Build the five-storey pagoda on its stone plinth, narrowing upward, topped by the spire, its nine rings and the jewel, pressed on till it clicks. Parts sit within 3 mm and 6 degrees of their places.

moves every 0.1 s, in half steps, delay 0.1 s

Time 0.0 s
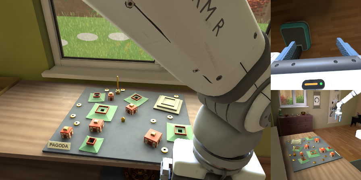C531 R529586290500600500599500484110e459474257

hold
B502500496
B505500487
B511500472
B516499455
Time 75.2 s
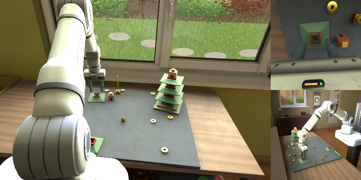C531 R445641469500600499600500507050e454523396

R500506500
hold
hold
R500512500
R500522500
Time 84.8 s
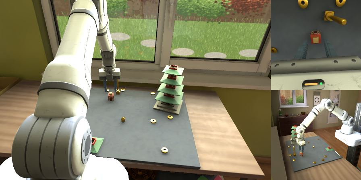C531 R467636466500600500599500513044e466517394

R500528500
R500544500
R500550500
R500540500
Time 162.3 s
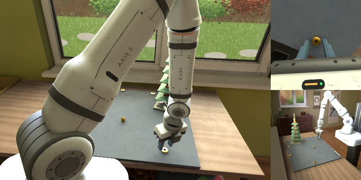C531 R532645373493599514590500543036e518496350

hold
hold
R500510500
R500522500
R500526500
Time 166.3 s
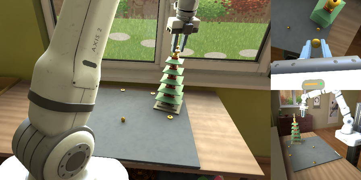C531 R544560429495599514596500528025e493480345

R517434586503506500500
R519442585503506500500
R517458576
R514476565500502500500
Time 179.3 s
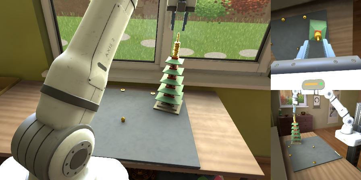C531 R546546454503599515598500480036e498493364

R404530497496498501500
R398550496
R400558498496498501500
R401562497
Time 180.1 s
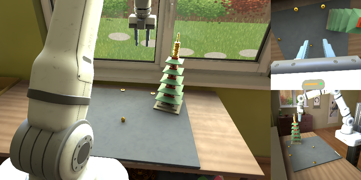C531 R506567452503599511598499482036e480484359

R409570497497498503500
R411570496497498503500
R411572496496500501500
R409574497
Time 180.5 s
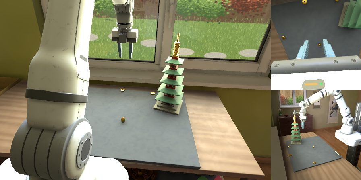C531 R487581452502600508599499483036e474485361

R411574496499498501500
R414574496497498503500
R414574496
R415576498496500501500
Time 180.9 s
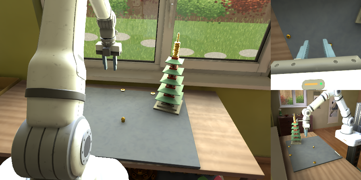C531 R468597451501600506599500484036e467488367

R415576495
R417578496497498500500
R417578496499498501500
R418580498497498503500
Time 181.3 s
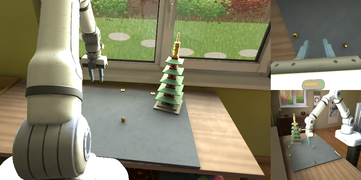C531 R448616450501600503599499484036e456496377

R419580496
R421582498496500501500
R424582498
R436578497499498501500
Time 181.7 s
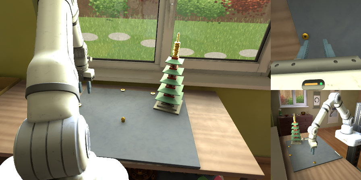C531 R431633449501600501599499485036e446507385

R449568497499498501500
R470552497
R487534501
R497516500
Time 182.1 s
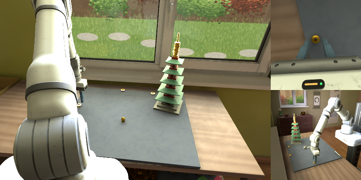C531 R424644449501600500599499485036e442514389

hold
hold
hold
R501510499
R501522499
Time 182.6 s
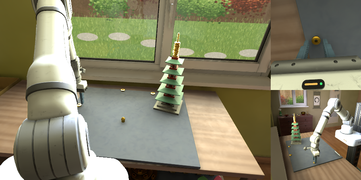C531 R424646448500600500599500485036e441516390

R500524500
R500518500
R499510499
hold
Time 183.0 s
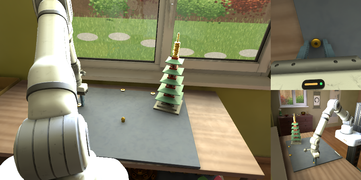C531 R424650448500600500599500485036e441519391

R500500500
R500498500500500500485
hold
hold
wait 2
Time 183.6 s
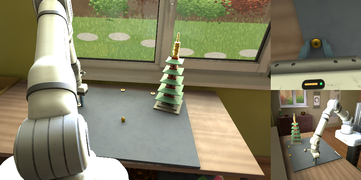C531 R424650448500600500599500485025e441519391

hold
hold
R500500500500500500497
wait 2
R503484500
R508464501
R528436502
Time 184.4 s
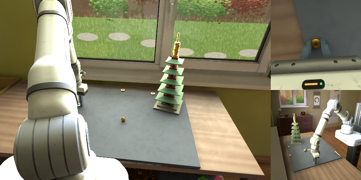C531 R424648448500600500599500485024e441516390

R549418502
R568410501
R574412502
R576416502
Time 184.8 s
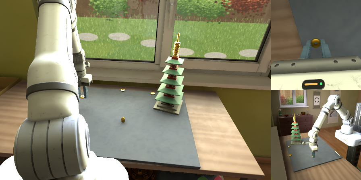C531 R435632449500600500599500485024e450505383

R579416502
R582418502
R582418502
R582420502
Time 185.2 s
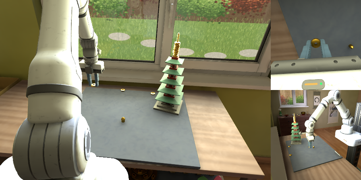C531 R450616450500600500599500485024e457497378

R582420502
R585422502
R586422504
R585424502
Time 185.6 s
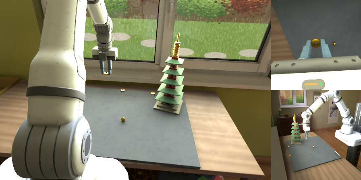C531 R470597450500600500599500485024e468490369

R585424502
R586424504
R588426503
R588426503
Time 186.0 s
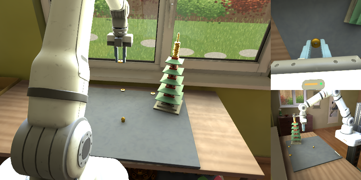C531 R488581451500600500599500485024e475487365

R588426503
R589428504
R591430503
R592432504
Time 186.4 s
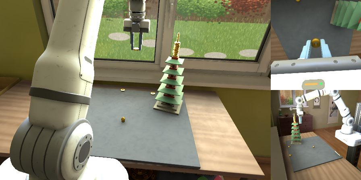C531 R507566452500600500599500485024e482488364

R593432503
R593436503
R596438503
R599444503
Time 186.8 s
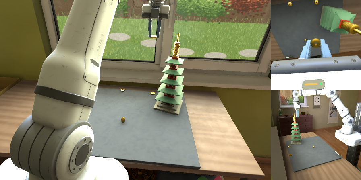C531 R524554453500600500599500485024e489491366

R599452503
R588476503
R571500502
R542518503
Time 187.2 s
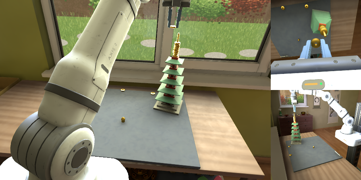C531 R546544454500600500599500485024e502504374

R517522501
R503514500
hold
hold
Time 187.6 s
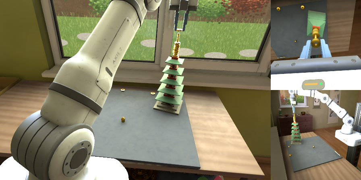C531 R549548454500600500599500485024e504505374

R499504501
R497508500
R500510500
R501510499
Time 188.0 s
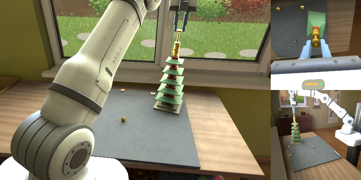C531 R549549454500600500599500485024e503505374

R501512499
R499516499
R500530500
R500544500
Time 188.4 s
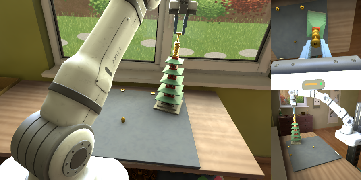C531 R550552454500600500599500485024e503504374

R500542500
R500528500
R499512499
hold
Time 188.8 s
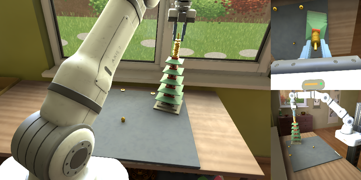C531 R549560454500600500599500485024e503503373

hold
hold
R500500500500500500512
hold
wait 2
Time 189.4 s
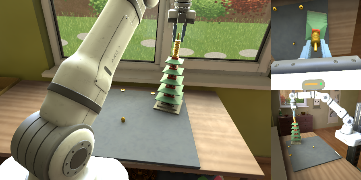C531 R549560454500600500599500485031e503503373

hold
hold
R500492500
R500476500
R500452500
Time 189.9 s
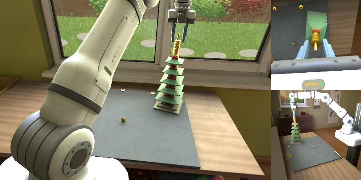C531 R549559454500600500599500485036e503503373

R499428501
R485428508
R466452519
R444490531
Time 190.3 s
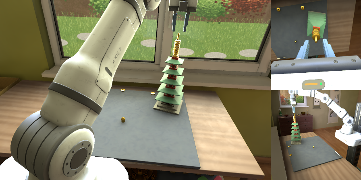C531 R548546455500600500599500485036e502506376

R428526542
R422552545500498500500
R422566545
R427572541500498500500
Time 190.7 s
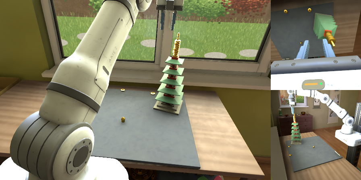C531 R535550462500600500599499486036e497506378

R428574539
R432578538
R434580537
R438582536501498501500
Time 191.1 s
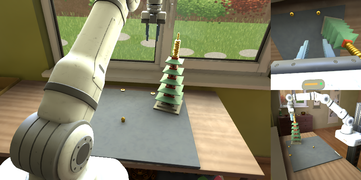C531 R518568472501600499599499487036e488508383

R438584536
R441588533
R443588532
R444588531500498500500
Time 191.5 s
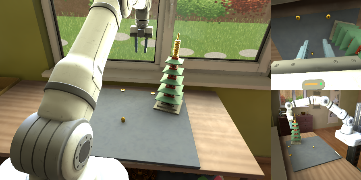C531 R507584478500600500599500488036e485513388

R447590531
R449594529
R450596528
R454596527
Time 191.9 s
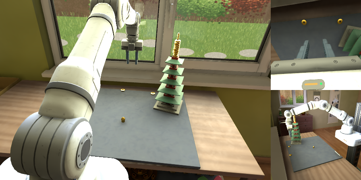C531 R494606485500600499599500488036e479525397

R457598524500498500500
R465600520
R468602518
R475598514
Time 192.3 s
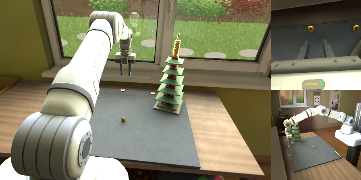C531 R485627490500600499599499489036e475540403

R484588509
R491566505503498500500
R496544501
R499522499
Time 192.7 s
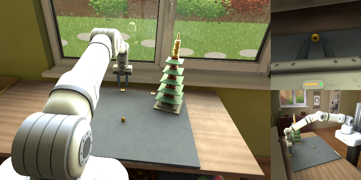C531 R482643491500600499599500490036e474549405

R500508500
hold
hold
hold
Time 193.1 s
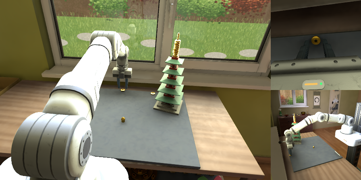C531 R482646491500600500600500490036e474550406

R500510500
R500522500
R500526500
R500520500
hold
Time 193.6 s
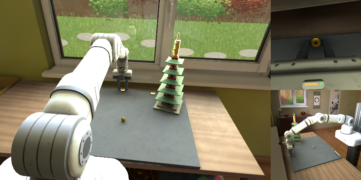C531 R482650491500600500600500490036e474553406

hold
R500500497500500500486
R500500497
hold
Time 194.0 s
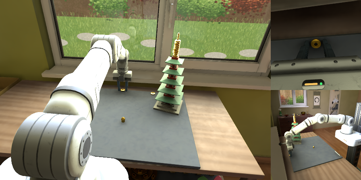C531 R482651491500600500600500490036e474554406

hold
hold
R500498500500500500495
hold
R500500500
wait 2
